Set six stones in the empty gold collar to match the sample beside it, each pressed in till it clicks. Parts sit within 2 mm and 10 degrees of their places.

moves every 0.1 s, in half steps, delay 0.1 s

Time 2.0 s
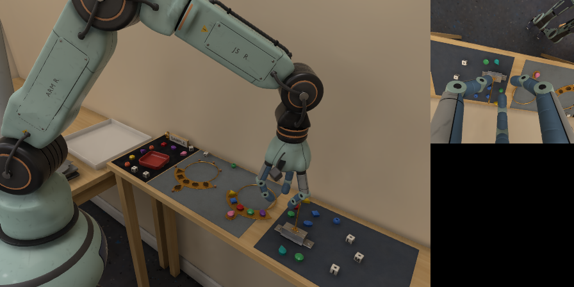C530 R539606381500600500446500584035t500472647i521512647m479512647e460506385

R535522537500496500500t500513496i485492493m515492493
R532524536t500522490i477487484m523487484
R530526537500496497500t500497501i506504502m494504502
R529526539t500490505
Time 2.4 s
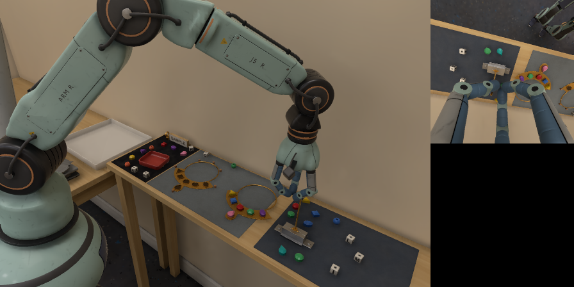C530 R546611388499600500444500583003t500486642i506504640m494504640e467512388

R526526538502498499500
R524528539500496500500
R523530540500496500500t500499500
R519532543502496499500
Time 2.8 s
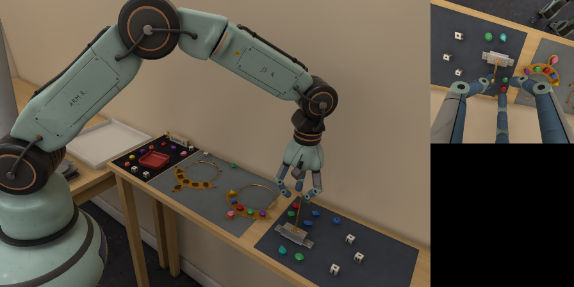C530 R552616396500600500442500581029t500477647i519511646m481511646e473518391

R515532541502496499500
R514532542
R513532540500498500500
R511534539500496500500
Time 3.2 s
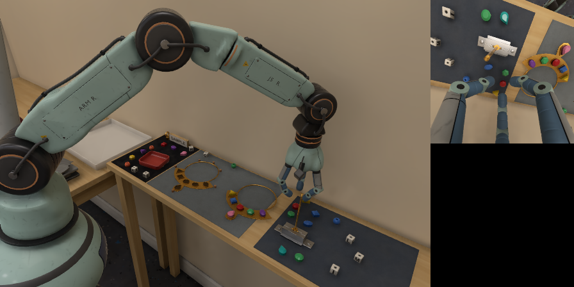C530 R556624406500600500440500580031t500476646i520512646m480512646e478525395

R511532534
R509530533502496499500
R507526527
R507522522499496498500
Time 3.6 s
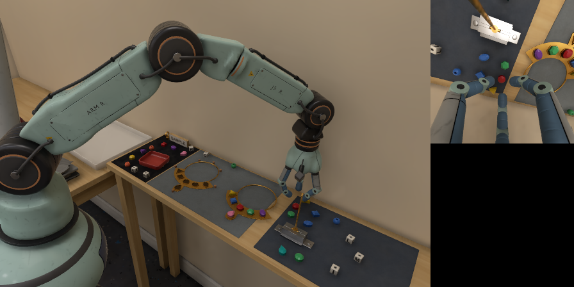C530 R559631413500600500438499578031t500476646i520512646m480512646e481531399

R505520516
R504518512500496500500
R502514506
R500510503
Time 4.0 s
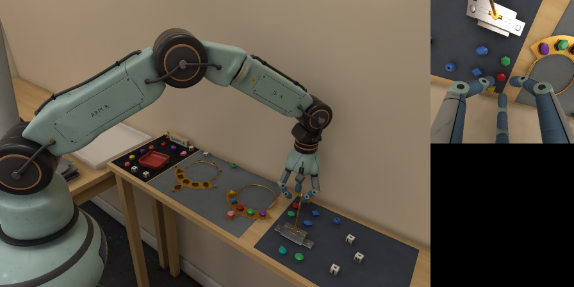C530 R560635417500600500436500576031t500476646i520512646m480512646e483535401

R500506500500498500500
hold
hold
hold
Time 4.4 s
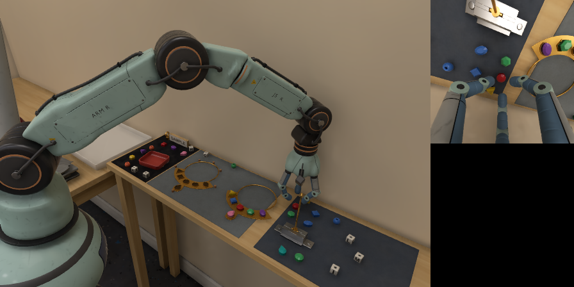C530 R560637417500600500435500576031t500476646i520512646m480512646e484536402

hold
hold
hold
R503514500
R503526500502500499500
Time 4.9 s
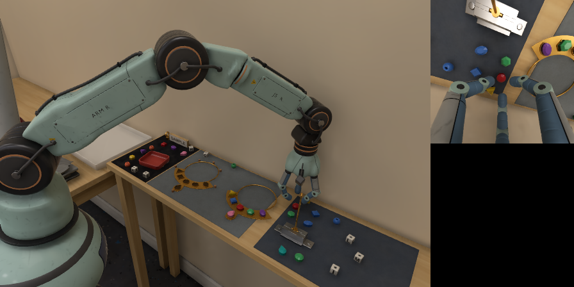C530 R560637417500600500435500576031t500476646i520512646m480512646e484536402

R503532500
R502532499
R502530499
R500524500
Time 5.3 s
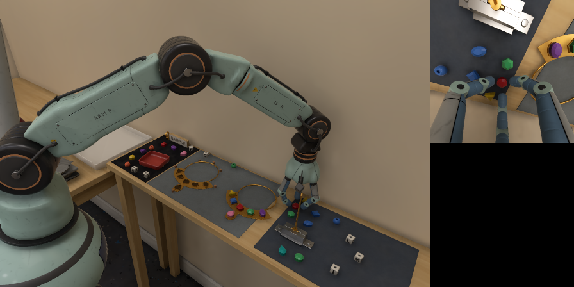C530 R561643417500600501435500576031t500476646i520512646m480512646e485539402

R500514500
hold
Ri501500501
Rt500504501i497498501m503498501
hold
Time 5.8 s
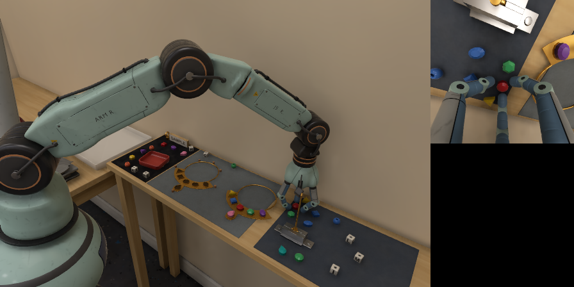C530 R561645417501600500435500576031t500476646i520512646m480512646e486540402

Rt500505500m504497500
Rt500506500i496497500m505497500
Rt500506500i496497500m505497500
Rt500506500i496497500m505497500
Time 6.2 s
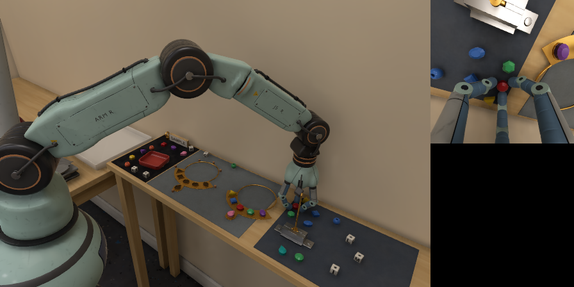C530 R561645417501600500435500576021t500482647i517510647m484509647e486540402

Rt500506500i495497500m505497500
Rt500504498i496498498m504497498
Rt500507496i491495495m509494495
Rt500511494i486492492m514492491
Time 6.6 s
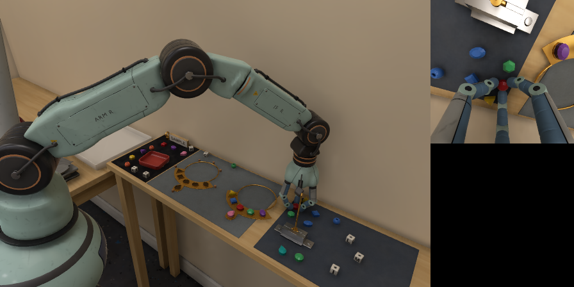C530 R561645417501600500435500576017t500484648i515509647m486508647e486540402

R498510501t500511494i486492492m514492491
Rm514492492
hold
hold
R500490500
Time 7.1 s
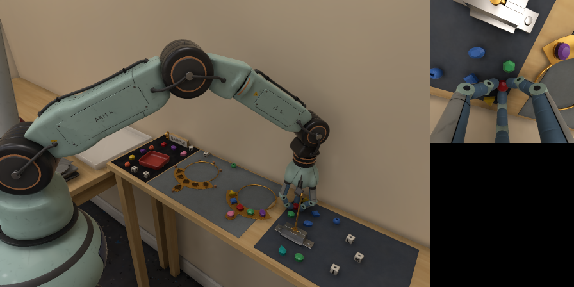C530 R561645417501600500435500576015t500485646i515508646m487507646e486540402

R496470501
R476448508500506500500
R452440516500512500500
R429454525500518500500
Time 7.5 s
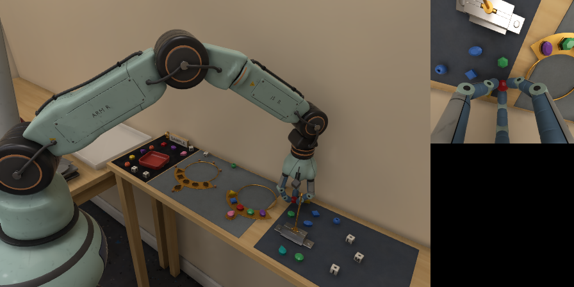C530 R559639418500600500436500577015t500485646i515508646m487507646e483535402

R412476533501522502500
R408490534500522503500
R405496533498522501500
R405500533500522500500
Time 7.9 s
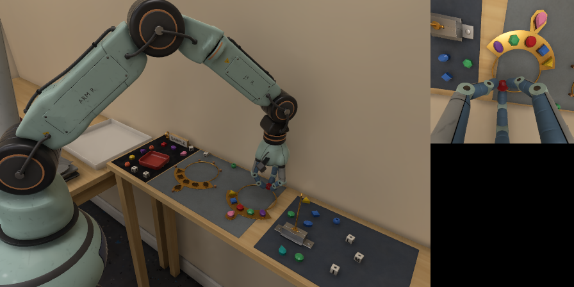C530 R538633426501600500450500587015t500485646i515508646m487507646e472521405

R405500533501522502500
R405500533500522503500
R407500532500522503500
R403500534501524502500
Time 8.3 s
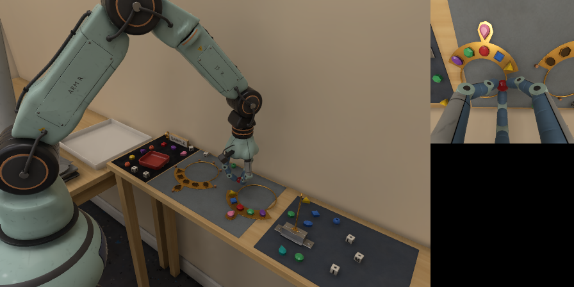C530 R518633433501600500466500594015t500485646i515508646m487507646e461511408

R402500533501522502500
R404500532501522502500
R405502533501522502500
R409508532500522503500
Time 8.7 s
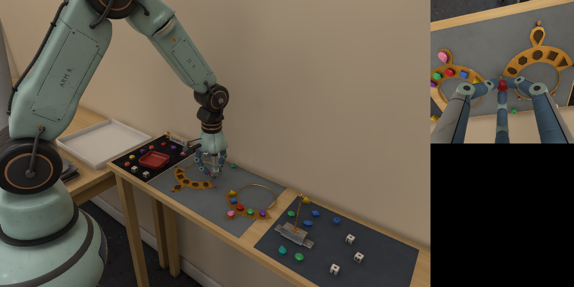C530 R497633441501600500482500598015t500485646i515508646m487507646e450504410

R414514532500524503500
R431524524500524500500
R453532517500522500500
R476532508501516502500
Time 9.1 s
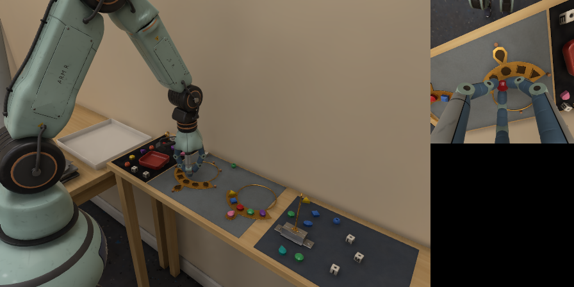C530 R480637448501600500500500600015t500485646i515508646m487507646e444502413

R492526503501512502500
R500512500
hold
hold
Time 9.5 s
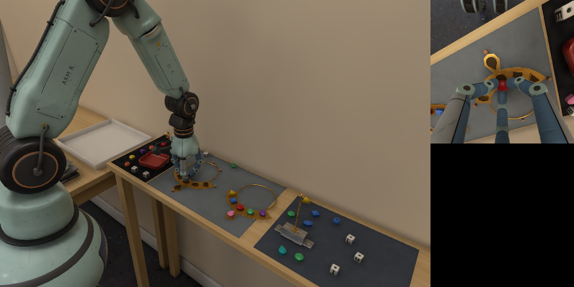C530 R478641448501600500507500600015t500485646i515508646m487507646e445504416

R500500500i486494493m514493493
hold
hold
hold
R499504498
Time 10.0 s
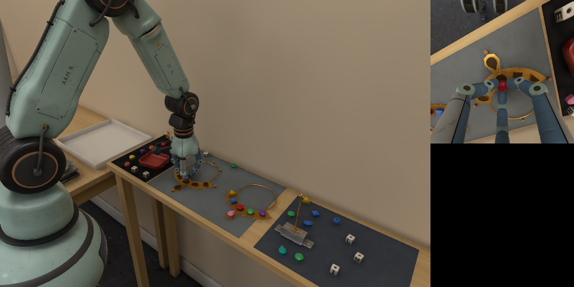C530 R478641448500600500507500600015t500485646i514509646m487508647e446504416

R498508497500500497500
R496510495
R496508495
R499508496502500499500
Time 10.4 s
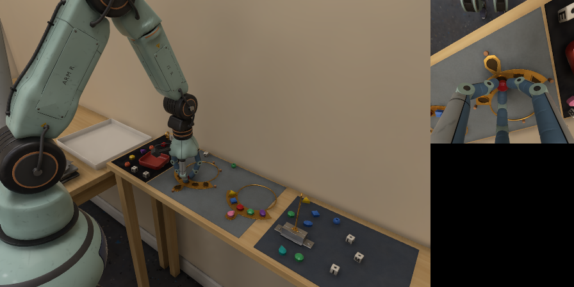C530 R478642448502600500507500600015t500485646i514509646m487508647e446505417

R502508499
R500508500
R500508500
R500506500
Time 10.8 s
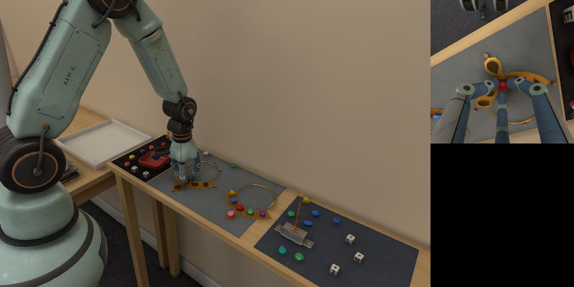C530 R477644447502600501507499600015t500485646i514509646m487508647e447505417

Rt500510496m515493492
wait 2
Rt500505498i493496497m508496496
Rt500500499i499500500m500499500
Rt500498500i502501500m498501500
Rt500496500i503502500m497502500
hold
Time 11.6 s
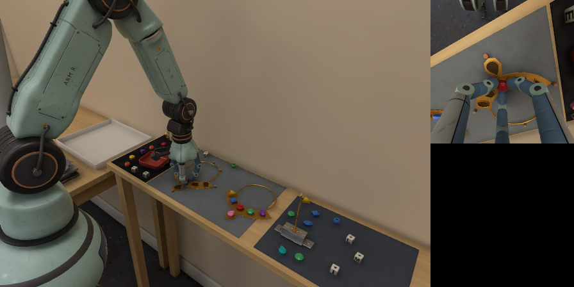C530 R477645447502600501507499600017t500484646i515509646m486508647e447506417

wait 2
Rt500498500i502501500m499501500
R501498502
R500490500t500498501i502501501
R500482500498500501500t500503501i498498501m504497500
R500478500498500504500m504497500
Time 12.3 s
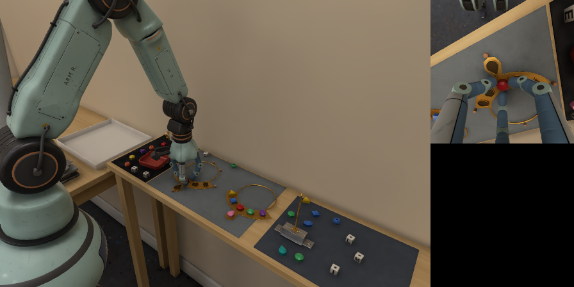C530 R477644447502600501507499600024t500480646i518511646m483510646e446505417

R501482502t500505500i496497500m504497500
R500492500500500503500t500505500i495497500m504497500
R500496500t500505500m504497500
R500496500t500505500i495498500m504497500
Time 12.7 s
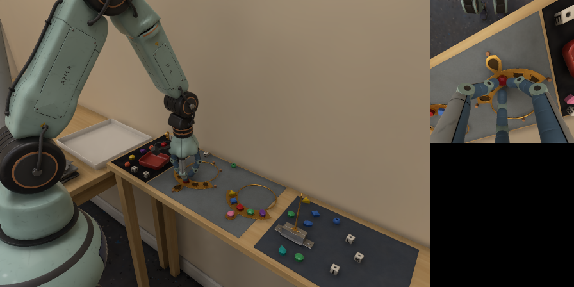C530 R477640447500600500507500600015t500485647i515508647m487507647e445504415

Rt500505500i495497500m505498500
Rt500505500i495497500m505498500
R500502500t500505500i495497500m505498500
Rt500505500i495497500m504497500
